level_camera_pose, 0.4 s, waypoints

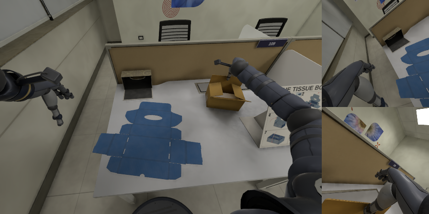R 428 432 684, 21 87 44, 46 -48 75, 90, tips 15 -6 125, 21 99 125, 4 99 125, -12 100 122, -28 100 105. L -318 318 283, 0 100 0, 21 0 -98, 96, tips 15 12 123, 21 -106 124, 4 -106 125, -13 -107 122, -28 -104 102. Base. Head -12 48. Camera 607, 0 74 67, 100 0 0
R607608421521587544546452575090t500500500i500500500m500500500r500500500l500500500 L421579321500600500521500402096t500500500i500500500m500500500r500500500l500500500 B500500500 E500500

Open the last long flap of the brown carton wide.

R609615430524575561544435563090 L420579321 E499500
